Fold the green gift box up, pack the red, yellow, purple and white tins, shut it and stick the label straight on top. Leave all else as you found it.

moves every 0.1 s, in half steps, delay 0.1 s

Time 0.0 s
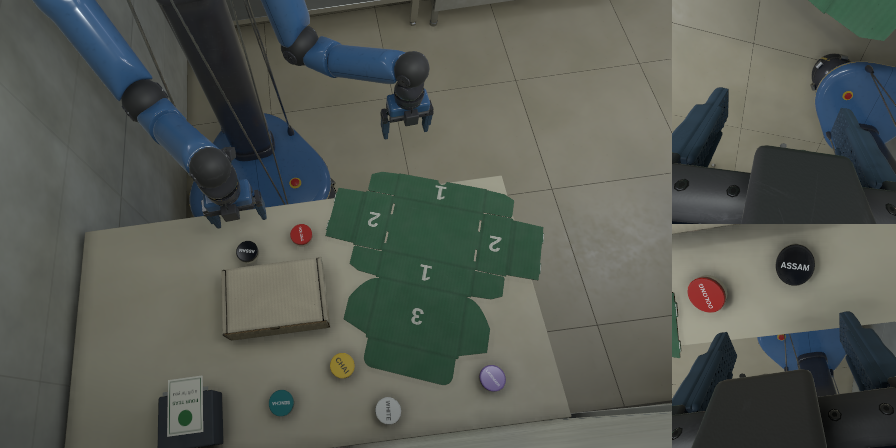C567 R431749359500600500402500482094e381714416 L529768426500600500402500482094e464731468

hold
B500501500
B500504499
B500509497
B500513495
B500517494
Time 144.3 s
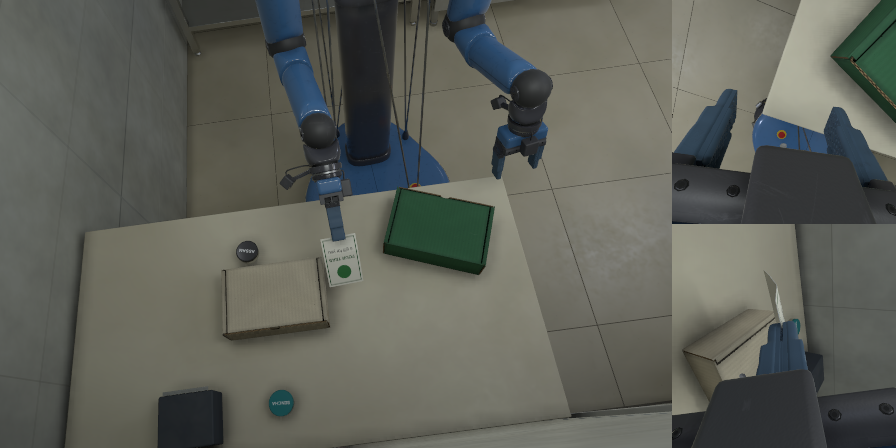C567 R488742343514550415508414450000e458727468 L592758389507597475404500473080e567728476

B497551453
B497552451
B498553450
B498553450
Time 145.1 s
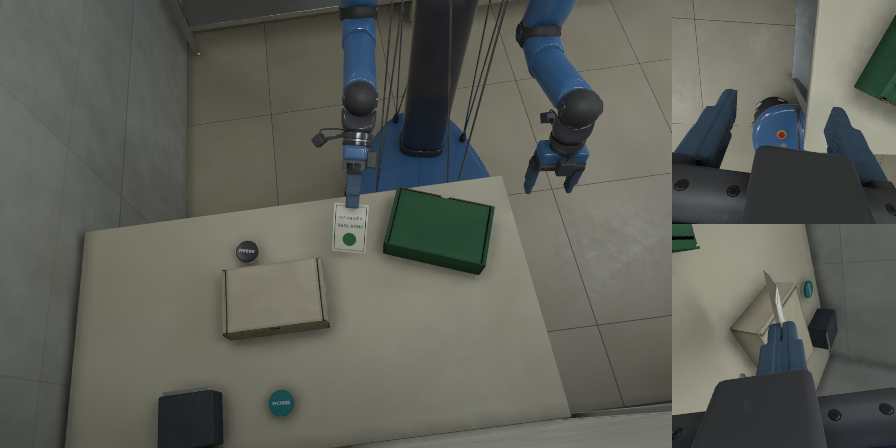C567 R495742361489550414494414450000e503727490 L608758375499597474400500502080e610728466

B497534468
B498528474
B498521480
B499513487
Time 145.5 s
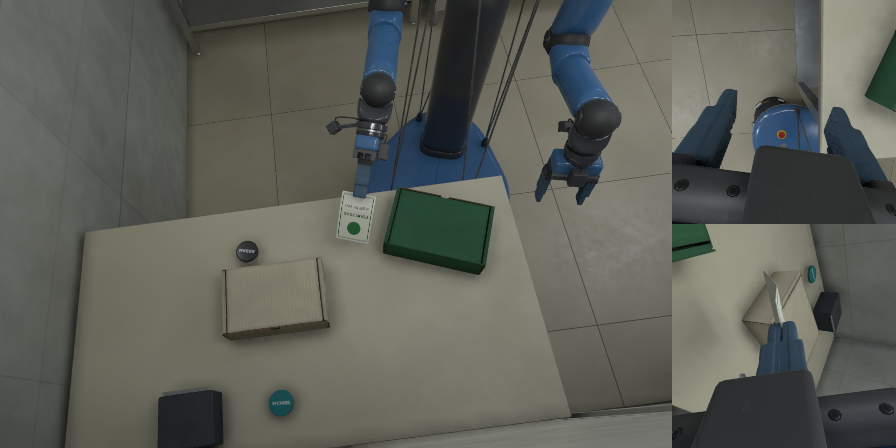C567 R499742367480550416489414451000e520727494 L613758369497597474401500513080e624728459

B499506495
hold
hold
R498500501
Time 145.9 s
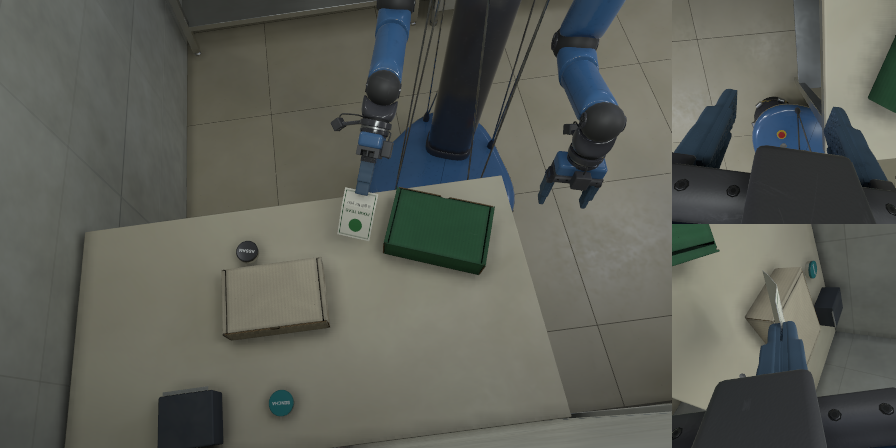C567 R500742368478550417487414451000e524727495 L614758368496597474401500515080e627728458

hold
hold
hold
hold
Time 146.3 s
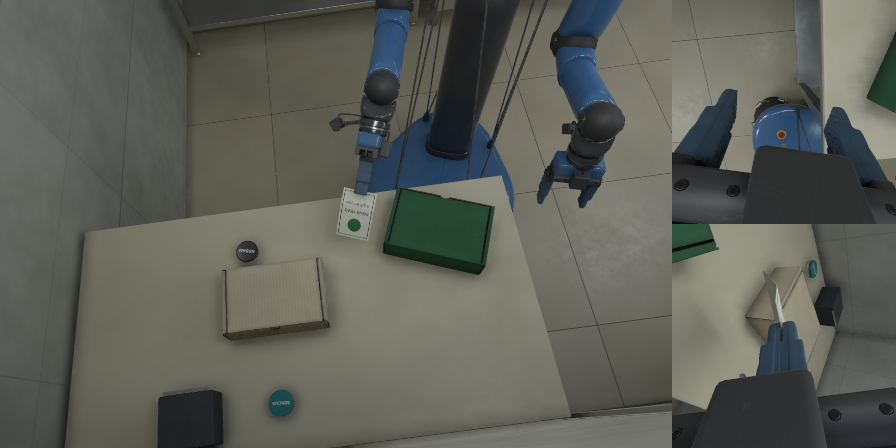C567 R499742368478550417487414451000e524727495 L613758368496597474401500515080e627728458

hold
R546506502502498499500 L469500486498532492460
R595510503506498499500 L442500473497564486460
R612510501504498500500 L432500466497574484460
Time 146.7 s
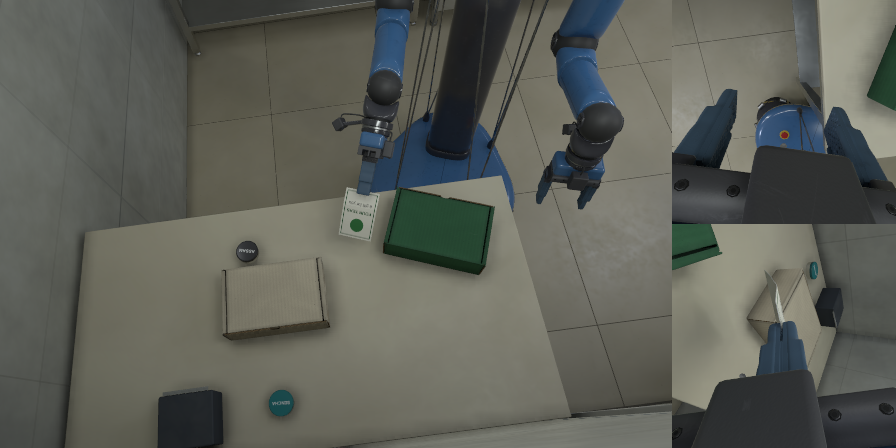C567 R504742369478551417487414451000e523727496 L611758367496596474403503525080e627729456

R611510499500498500500 L432500466497574484500
R609510500496498502500 L433500468497572484469
R607510501492500502500 L434500470495570485500
R609508500487502502500 L432500471497570484500
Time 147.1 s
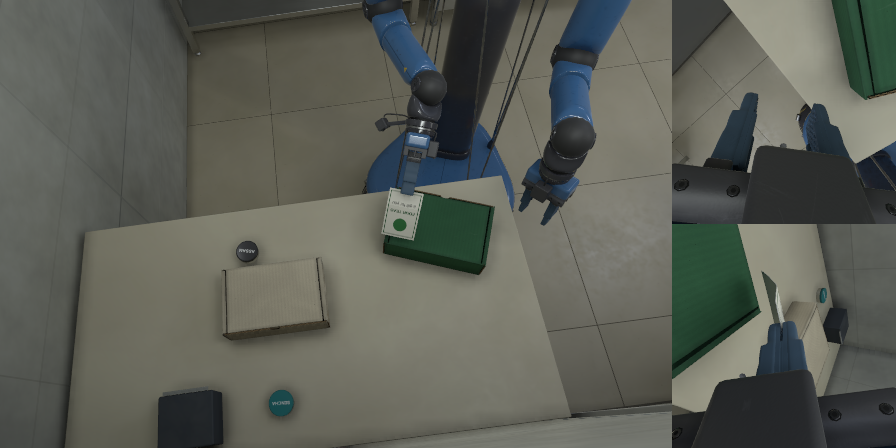C567 R528745369479551417489414450000e515727492 L596758360494597474433515573040e624729445

R602506499485502501500 L434500470497568484500
R562504499 L435500467497566484500
R520502499 L433502468498566483500
L432500471501566484500
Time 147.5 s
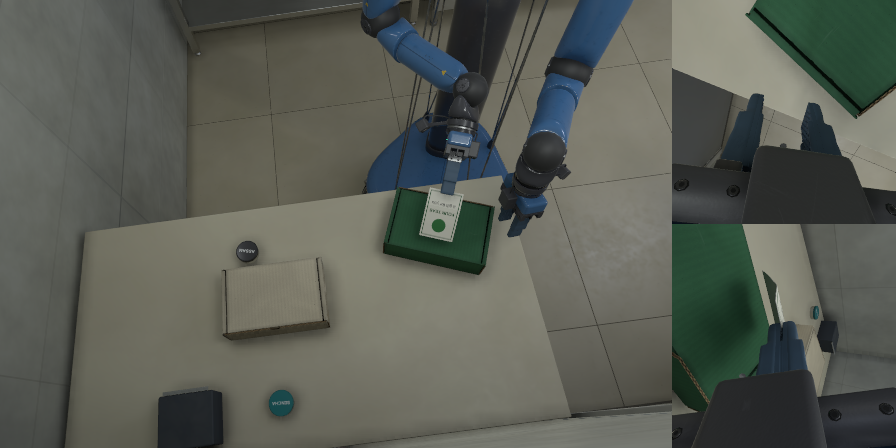C567 R548746369477544413489410458000e514728484 L581758353494597475481523595036e619728435

L438498473499560485500
L463500483500538491500
L489500496
R503498501
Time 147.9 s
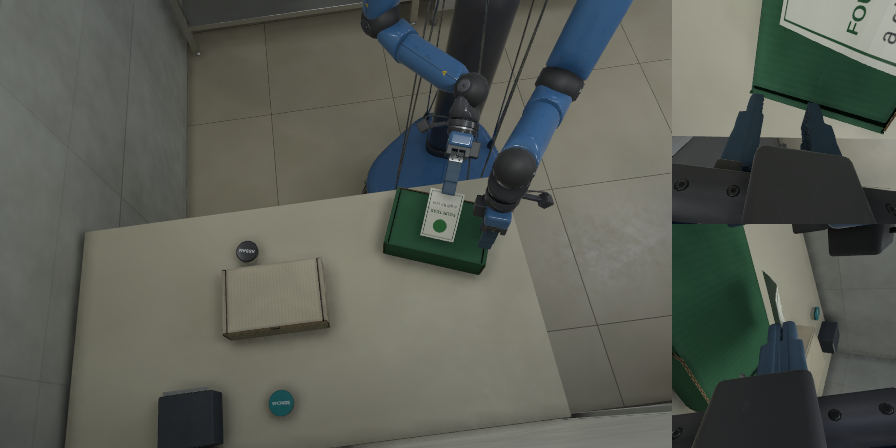C567 R548746369477544413489410457000e514728484 L568759347495597478525522594036e611725425

R503498501498500501500
hold
hold
R498526501498500501500
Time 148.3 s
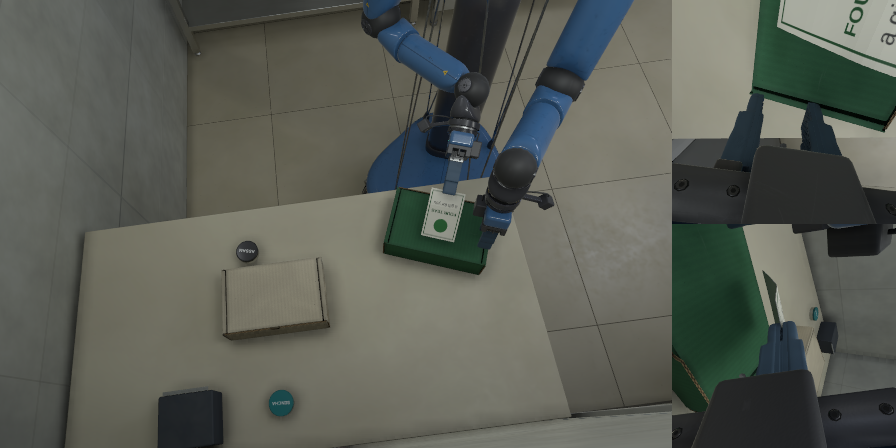C567 R549746369477543413489410458000e514728484 L569759347494597478525522594036e612725425

R499550503496500502500 L496500500
R500552504 L472504507502500499500
R501548506 L447508515504500498500
R502544508502500499500 L437508517505500497500
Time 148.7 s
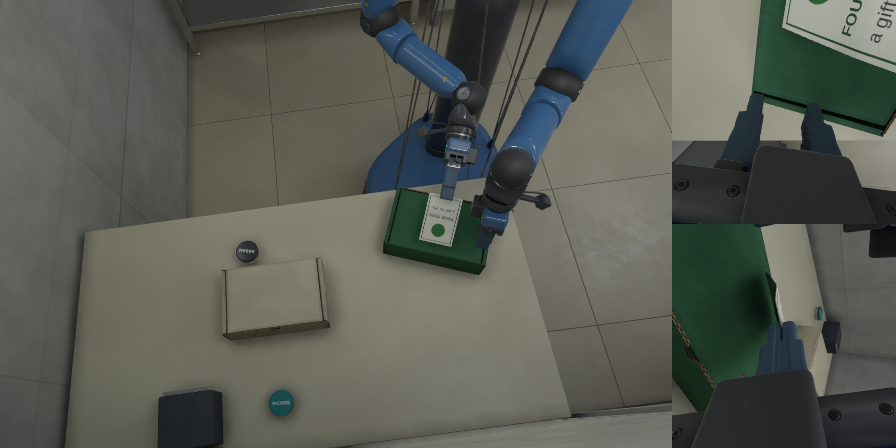C567 R548754369477542412490409460000e514728485 L566759348494598479525522594036e610725424

R502540508505500497500 L435508516506500499500
R501536506507500496500 L435510516506500499500
R501530506508500498500 L439514516508500498500
R502518504 L455528513516500497500
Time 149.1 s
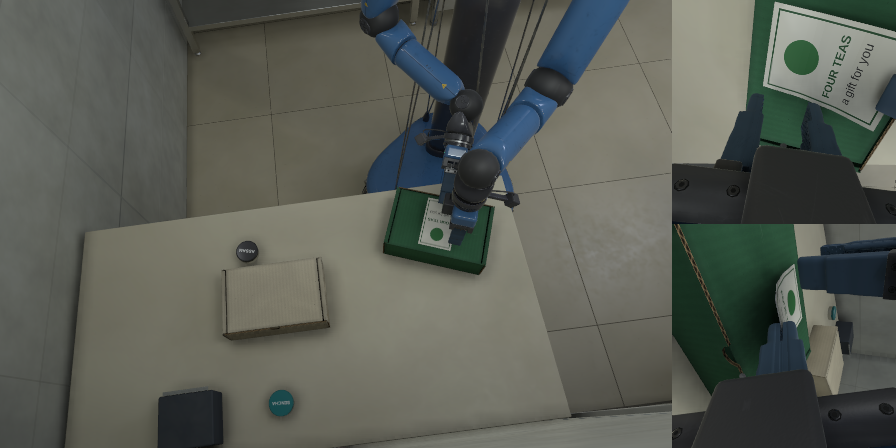C567 R549764371477545413488411457000e514728485 L551762351496599483525517595036e603722421

R501506502 L471542510524500495500
L485540505520500495500
L496528500508500498500
L500514500503500501500
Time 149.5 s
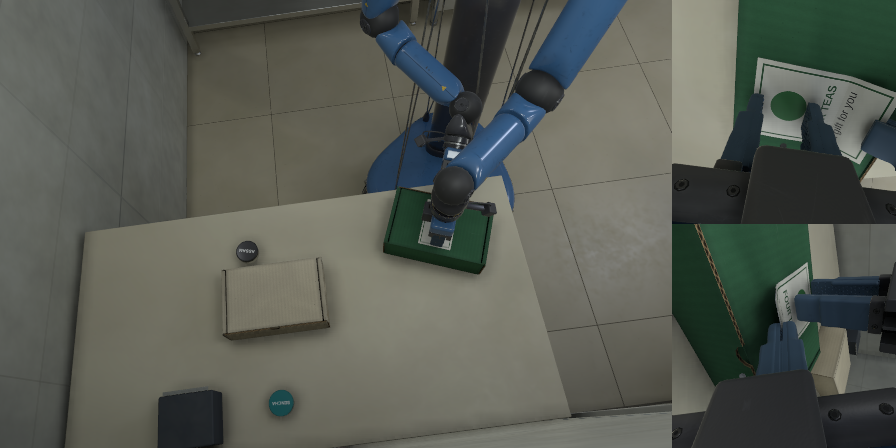C567 R549766372477547414488411455000e514728485 L544769353500600497525503597036e597718415

hold
hold
R501494502500500500514
R501490502
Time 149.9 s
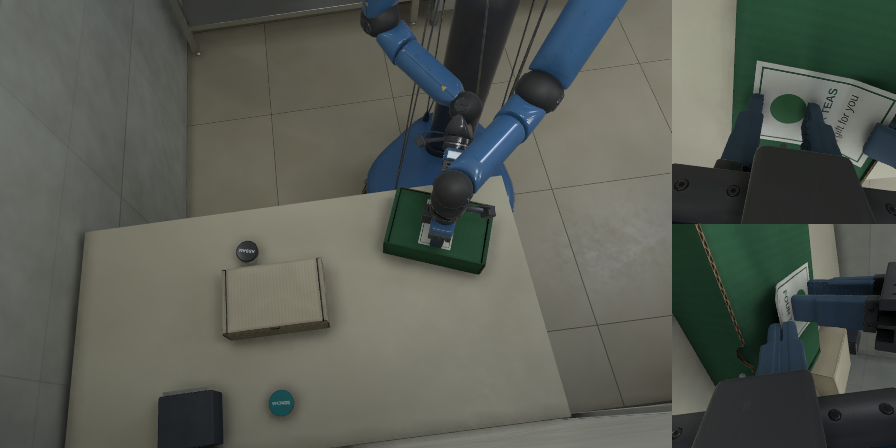C567 R549766371477547414488411455000e514728484 L544770353500600498526502597036e596718414

hold
hold
hold
R499500498
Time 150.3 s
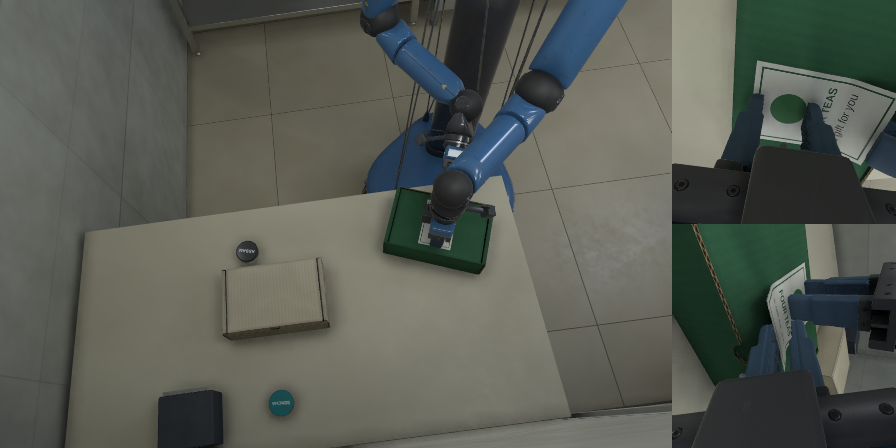C567 R549765372477546414488411455014e514728485 L544770353499600498525502597036e596718414

R495494512
R490486525 L503510501
R489484532 L501498502500500500500
R484482535 L503488505498500501500
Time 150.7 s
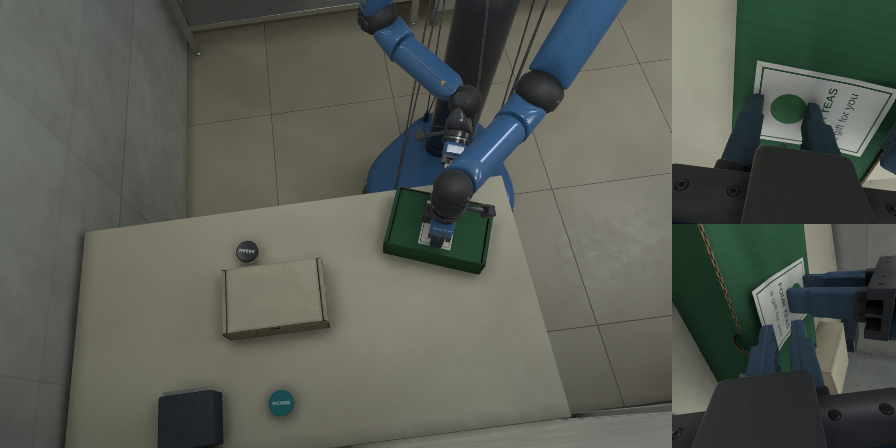C567 R548763375477546414488411455014e511728487 L544770353499600498525503597036e596718415

R459474544 L508484525496500502500
R432464553500500500540 L513490545
R415462555500500500540 L511504537502500499500
R408464549500500500540 L503514516505500497500
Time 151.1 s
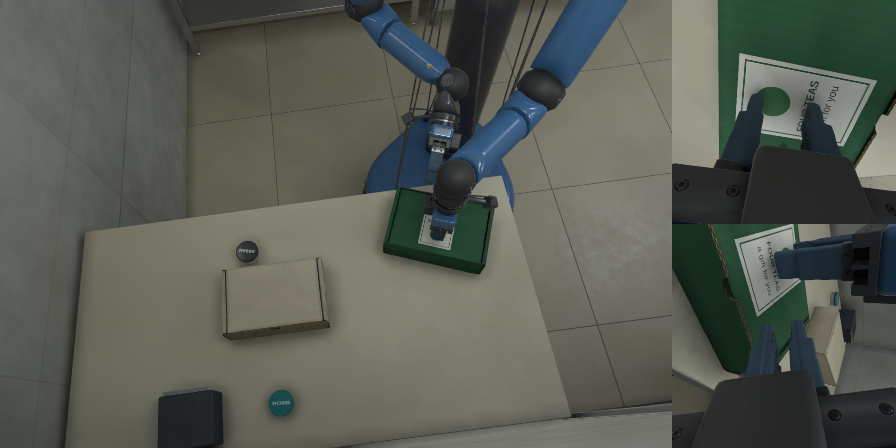C567 R539758384477547415488412455014e503724498 L545768358499600496525504597036e600721420

R409470533500500500540 L500518504
R412476521500500500540 L499516498
R421480516500500500540 L501508497
R429482515500502500539 L502500499498500501500
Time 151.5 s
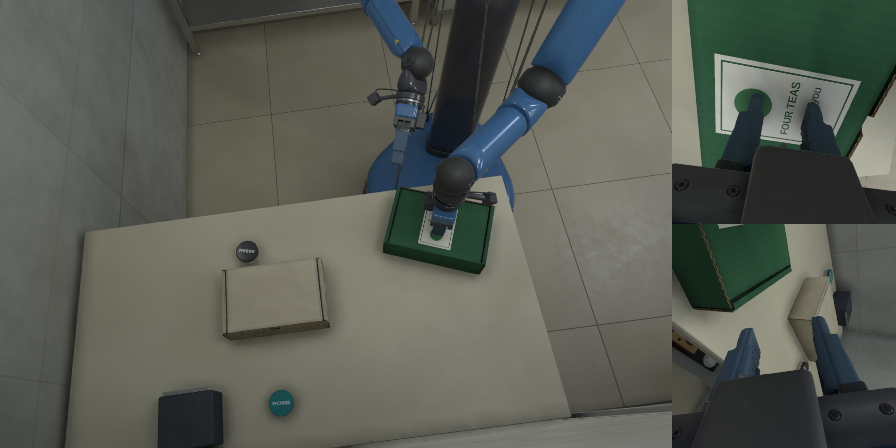C567 R519751393478547415488412454055e506717519 L546770361500600498525502597036e600721420

R435484512 L502490499
R446486508499500503500 L503484505498500501500
R471490505 L507486528496500502500
L510496539
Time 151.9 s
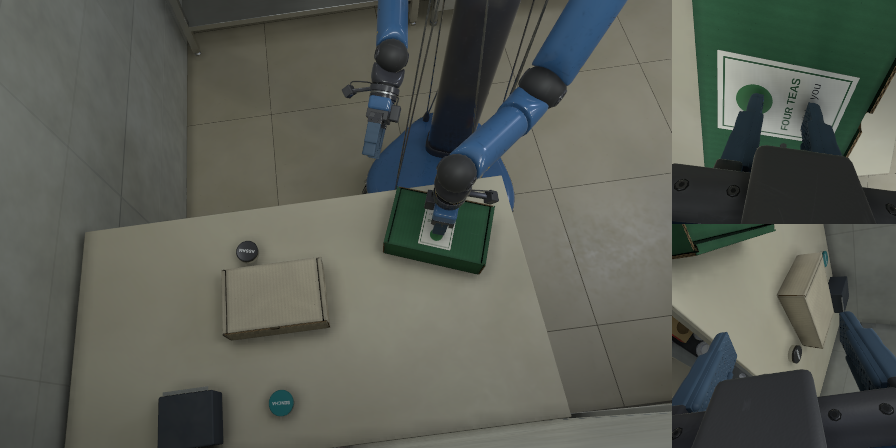C567 R505747396477547415488412455094e526714525 L546768361499600497525504597036e601722421

R499500503 L507508528504500498500
L503518510505500497500
L500520500504500498500
L499516498
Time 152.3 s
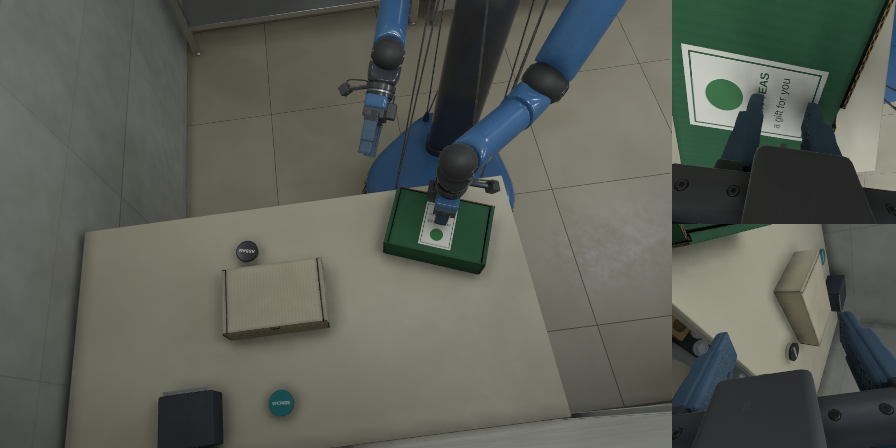C567 R504746396477547414488412455094e528714525 L548769367499600497525503597036e603723425

L500512500
hold
hold
hold
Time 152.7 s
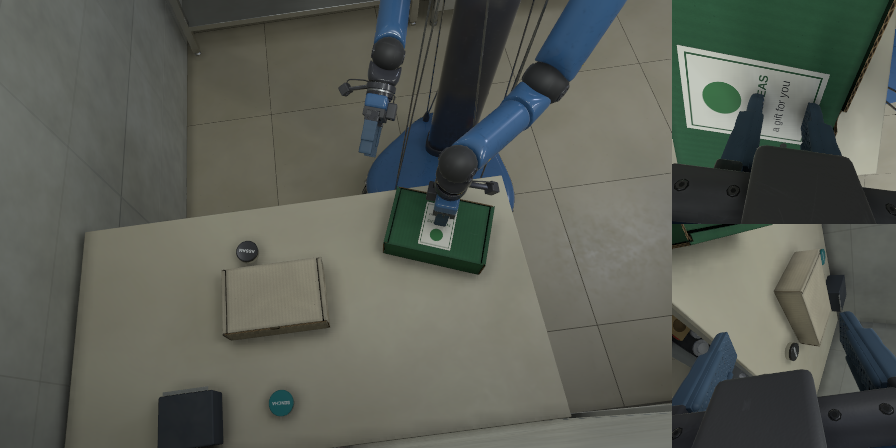C567 R504747397477547415488412455094e528714525 L548770367499600497525503597036e603723425

hold
L500500500
L502484499498500501500
L503452496477500507500
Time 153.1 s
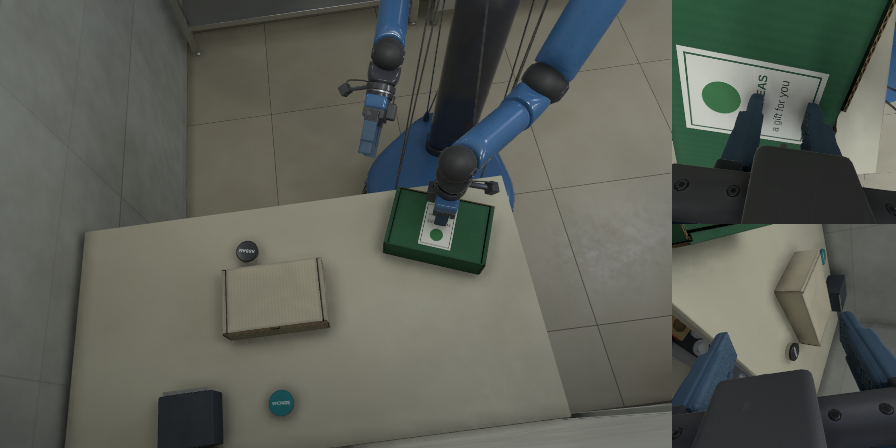C567 R504747396477547415488412455094e528714525 L548770367499600497525503597036e603723425

L512424497454500511540
L538424497456500510540
L571438494470500508540
L590458487478500506540
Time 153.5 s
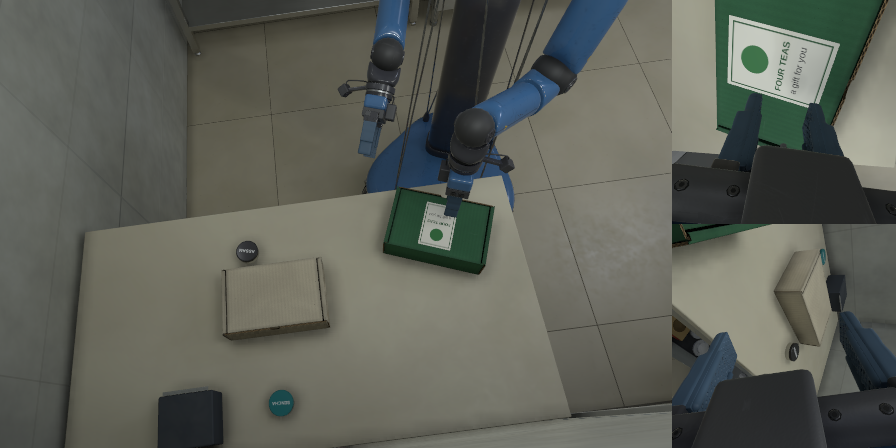C567 R503747396477547415488412455094e528714525 L554755366492595470524531592046e611727434

L598472481484500503540
L599476480486500503500
L593478486486500503500
L557486494
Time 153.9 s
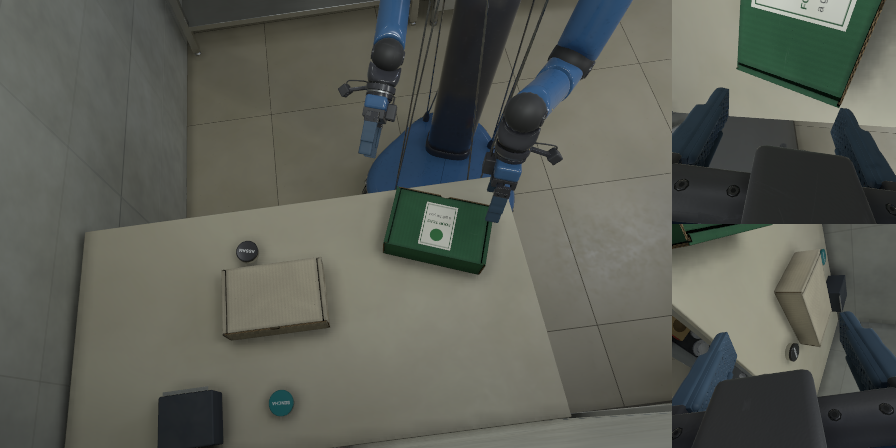C567 R504747396477547415488412455094e528714525 L575748362489590459523543587093e623729444

L520496499
hold
hold
L499500498500500500500
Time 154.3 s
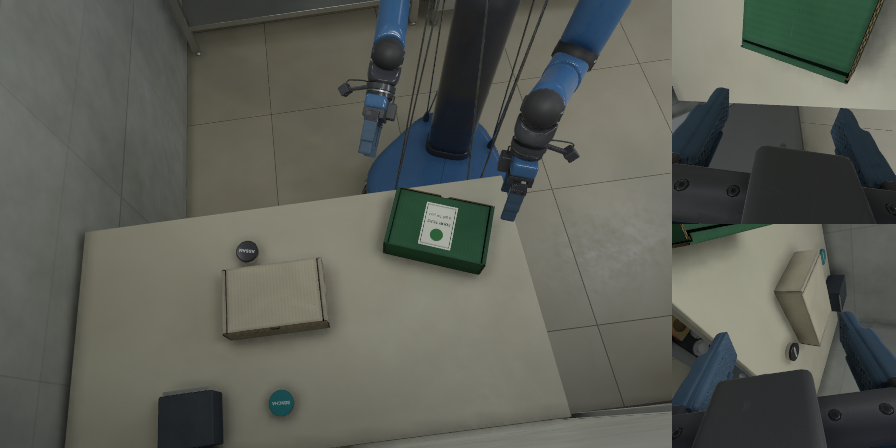C567 R504747396477547415488412455094e528714525 L580747362489589457523545586093e626729448

hold
hold
hold
hold
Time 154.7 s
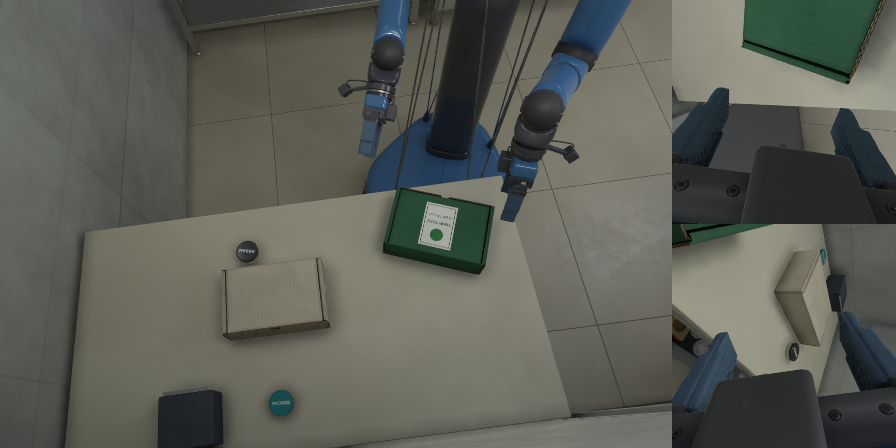C567 R504747396477547415488412455094e528714525 L580747362489589457523545586093e626729448

hold
hold
hold
hold
hold
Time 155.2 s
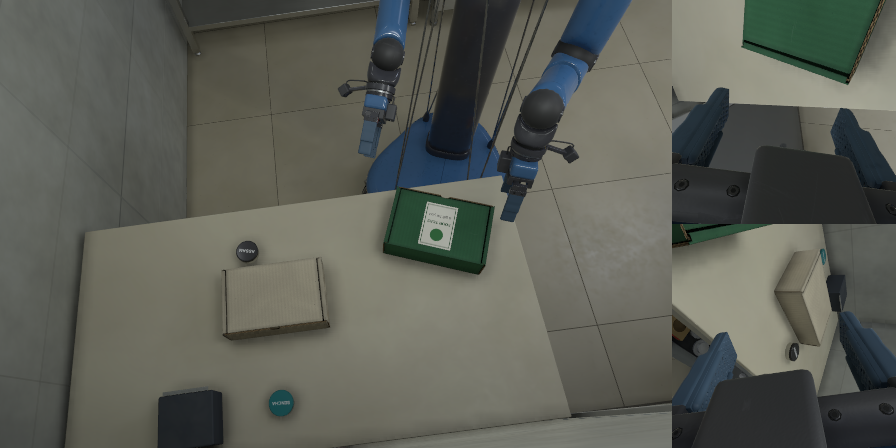C567 R504747396477547415488412455094e528714525 L580747362489589457523545586093e626729448

hold
hold
hold
hold
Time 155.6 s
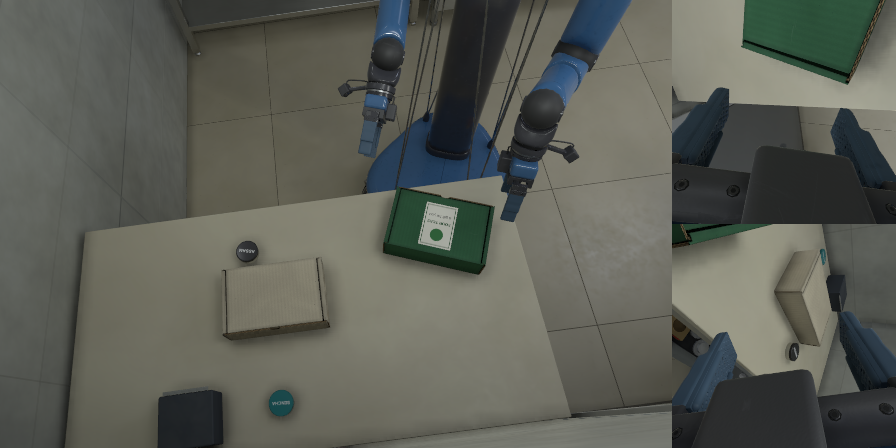C567 R504747396477547415488412455094e528714525 L580747362489589457523545586093e626729448

done
